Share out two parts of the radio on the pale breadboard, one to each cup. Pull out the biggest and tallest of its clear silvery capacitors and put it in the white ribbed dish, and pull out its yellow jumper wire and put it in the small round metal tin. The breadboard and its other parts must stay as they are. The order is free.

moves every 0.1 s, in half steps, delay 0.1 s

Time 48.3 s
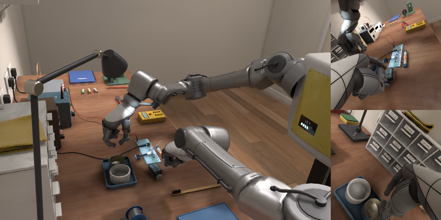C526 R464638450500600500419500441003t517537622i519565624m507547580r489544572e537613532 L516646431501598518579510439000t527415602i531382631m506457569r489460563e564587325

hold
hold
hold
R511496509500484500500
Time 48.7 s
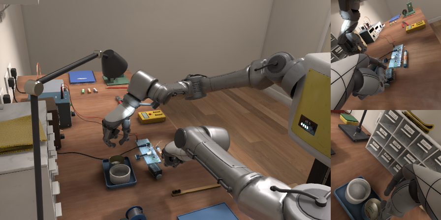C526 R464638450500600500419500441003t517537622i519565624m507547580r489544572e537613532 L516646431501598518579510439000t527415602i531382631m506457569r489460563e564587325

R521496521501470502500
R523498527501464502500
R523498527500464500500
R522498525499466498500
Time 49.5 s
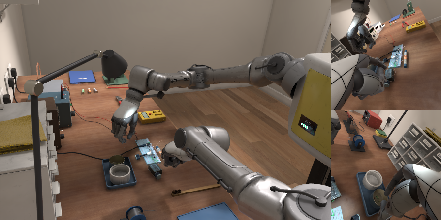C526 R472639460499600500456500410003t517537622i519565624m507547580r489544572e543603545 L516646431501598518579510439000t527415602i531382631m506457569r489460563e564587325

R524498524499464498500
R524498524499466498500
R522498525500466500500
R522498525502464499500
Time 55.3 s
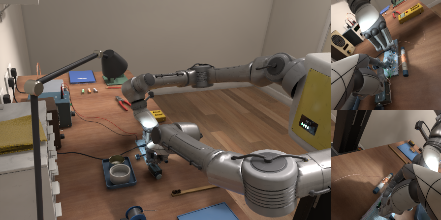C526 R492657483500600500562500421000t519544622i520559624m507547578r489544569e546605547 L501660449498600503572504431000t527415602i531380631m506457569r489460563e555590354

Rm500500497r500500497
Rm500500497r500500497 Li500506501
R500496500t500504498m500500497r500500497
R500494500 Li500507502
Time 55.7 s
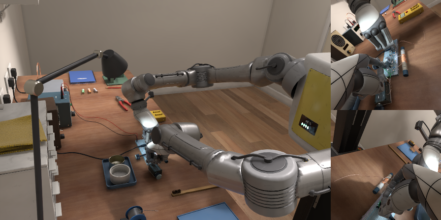C526 R492657483500600500562500421000t519544622i520559623m507547574r489544566e546605547 L501660450498600503572504431000t527415602i531380630m506457569r489460563e555590354

R502492499t500504498i500495498m500500497r500501497 Li500508503
R502490499 L503510497493500496500
R502486499 Li500509503
R502480499m500501499r500501499
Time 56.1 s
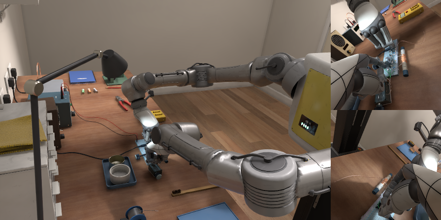C526 R492656483500600500562500421000t519544622i519558623m507547571r489545563e546604547 L501660450498600503573503431000t527415602i532380630m506457569r489460563e555590354

R502474499500502500500 L505506496i499509503
R501468496500506500500 L505500496i499509503
R495460485500512500500 L506492498
R487456470500518500500 L506486498i499509503
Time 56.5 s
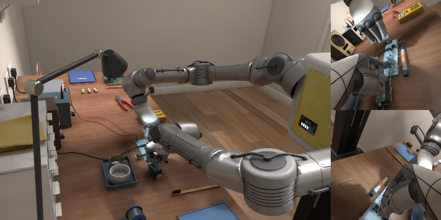C526 R491650483500600500559500420000t518544622i519558623m507548570r489546562e545601548 L501660449498600502573502431000t527415602i531382631m506457569r489460563e555589354

R475470445500526500500 L503478497i499507502
R466488420500532500500 L503470497i500502501
R461496409500534500500 L505466496
R458498408498534501500 L508466493i500494499e500490492
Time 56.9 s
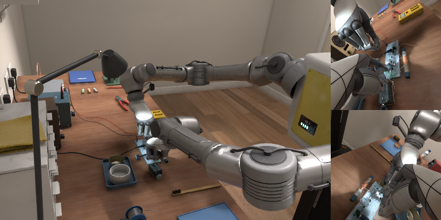C526 R485645469501600500542500409000t519544622i519558623m507548570r489546562e539603541 L501655449499600500573500431000t527415602i531389633m506457569r489460563e554585354

R458498408499536502500 L522466483i500493498
R461498409499536502500 L536468466i500494498
R461498411499534502500 L552470451
R462500415501532502500 L562476442
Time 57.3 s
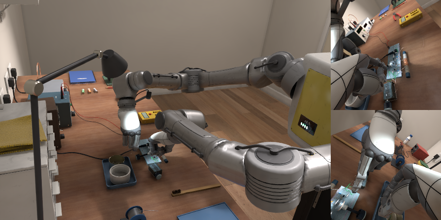C526 R476645450501600500517500401000t519544622i519558623m507548570r489546562e532608529 L506648444499600500573501431000t527415602i531382632m506457569r489460563e555581344

R471500429501526502500 L559482445
R478502446499520502500 L549484454
R485510465499514502500 L538488466
R492516481 L528492475
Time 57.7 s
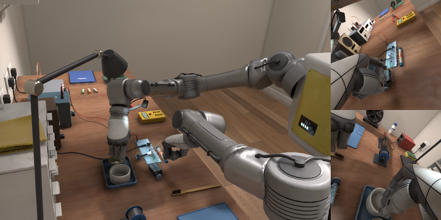C526 R469645436501600500499500400000t519544622i519558623m507548570r489546562e528610520 L517644433499600500573501431000t527415602i531382631m506457569r489460563e559577332

R497510490499502502500 L517496487
hold
hold
hold
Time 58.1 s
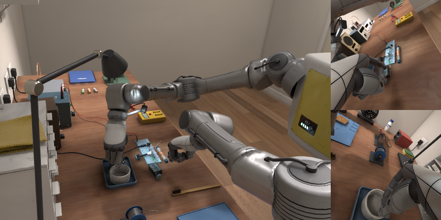C526 R468647434500600500497500400000t519544622i519558623m507548570r489546562e528611519 L520644431500600500573500431000t527415602i531382631m506457569r489460563e560577331

R504508501t500504498i500497499
R507518502t500504498
R504522501t500504498i500498499m500500501r500500501
R504518499t500504498m500500502
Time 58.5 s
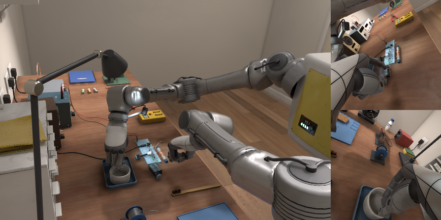C526 R468651435500600500497500400000t519544622i519558623m507548570r489546562e529613520 L520644431500600500573500431000t527415602i531382631m506457569r489460563e560577331

R504514499t500503499i500498500r500499502
R502510499t500503499m500500502
R502504499t500503499
Rt500503498r500500501
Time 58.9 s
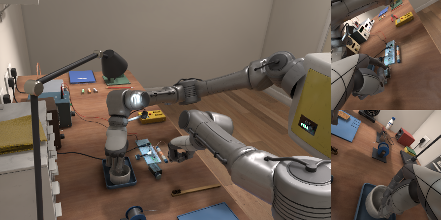C526 R468654435500600500497500400000t518544622i519558624m507548572r489545564e529614519 L520644431500600500572500431000t527415602i531382631m506457569r489460563e560577331

Rt500503498
Rt500503498m500500501
Rt500502499i500499499
Rt500501500i500499500
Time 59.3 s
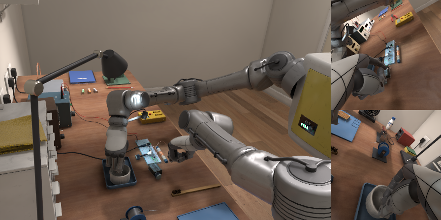C526 R468654435500600500497500400000t518543622i519558624m507548573r489545565e529614520 L520644431500600500572500431000t527415602i531382631m506457569r489460563e560577331

Rt500499500i500501500m500500499
hold
Rt500499500i500501500
Rt500499500i500502500
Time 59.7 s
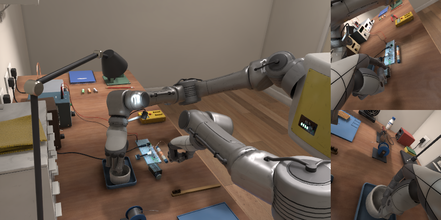C526 R468654435500600500497500400000t518542622i519559624m507548572r489545565e529614520 L520644431500600500572500431000t527415602i531382631m506457569r489460563e560577331

Rt499495500i499505500m500499503r500499503
Rt499492500i499508500m500500506r500499505
Rt499492500i499508500r500499505
Rm499500505
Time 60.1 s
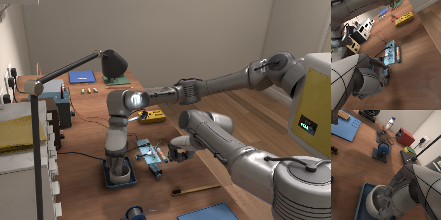C526 R468654435500600500497500400005t517536622i518566624m507547577r489544569e529614520 L520644431500600500572500431000t527415602i531382631m506457569r489460563e560577331

Rm499500502r500500502
Rm499500502
Rt500499500m500500501
hold
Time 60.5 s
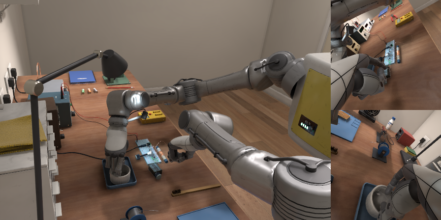C526 R468654435500600500497500400008t517533622i518569624m506547580r489544571e529614520 L520644431500600500572500431000t527415602i531382631m506457569r489460563e560577331

R502496499
R502490499
R502482499
R504470499
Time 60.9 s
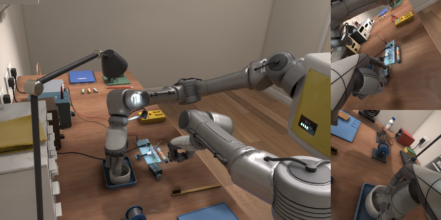C526 R468652435500600500497500400009t517533622i518569624m507547580r489544571e529613520 L520644431500600500572500431000t527415602i531382631m506457569r489460563e560577331

R504460499
R502452499
R502450499
R502454499
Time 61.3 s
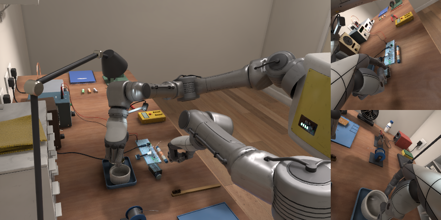C526 R468643435500600500497500400009t517533622i518569624m507547580r489544571e527609520 L520644431500600500572500431000t527415602i531382631m506457569r489460563e560577331

R506462500
R518474505
R530482510
R539488513e512492528
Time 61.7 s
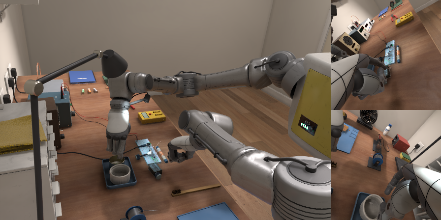C526 R472637436500600500497500400009t517533622i518569624m507547580r489544571e528607523 L520644431500600500572500431000t527415602i531382631m506457569r489460563e560577331

R542490515e515494529
R535496513
R526498509
R516498504
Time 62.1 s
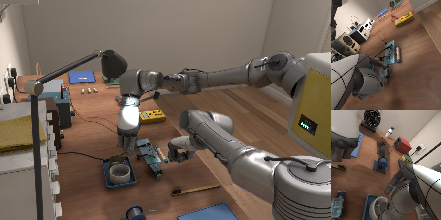C526 R479636439499600500497500400009t517533622i518569624m507547580r489544571e531606529 L520644431500600500572500431000t527415602i531382631m506457569r489460563e560577331

R506498500
hold
hold
hold
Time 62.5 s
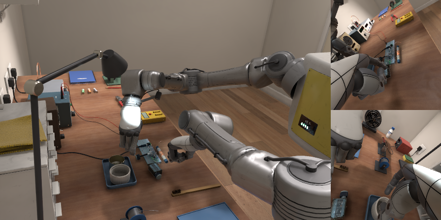C526 R479636439500600500497500400009t517533622i518569624m507547580r489544571e531606530 L520644431500600500573500431000t527415602i531382631m506457569r489460563e560577331

hold
hold
hold
hold
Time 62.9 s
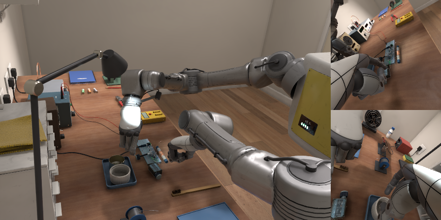C526 R479636439500600500497500400009t517533622i518569624m507547580r489544571e531606530 L520644431500600500572500431000t527415602i531382631m506457569r489460563e560577331

hold
hold
hold
hold
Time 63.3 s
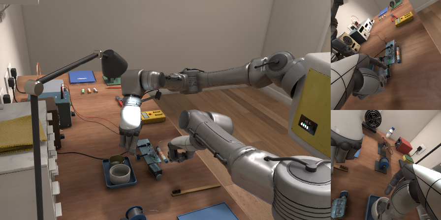C526 R479636439500600500497500400009t517533622i518569624m507547580r489544571e531606530 L520644431500600500572500431000t527415602i531382631m506457569r489460563e560577331

hold
hold
hold
hold
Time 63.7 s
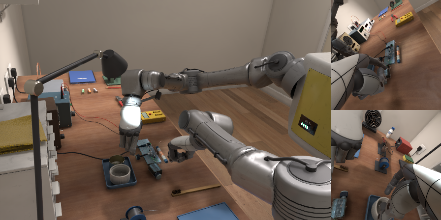C526 R479636439500600500497500400009t517533622i518569624m507547580r489544571e531606530 L520644431500600500572500431000t527415602i531382631m506457569r489460563e560577331

hold
hold
hold
hold
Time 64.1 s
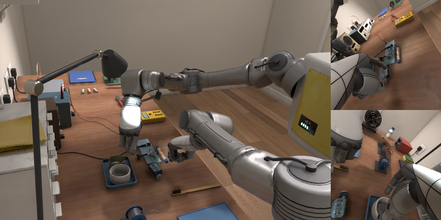C526 R479636439500600500497500400009t517533622i518569624m507547580r489544571e531606530 L520644431500600500572500431000t527415602i531382631m506457569r489460563e560577331

hold
hold
hold
hold
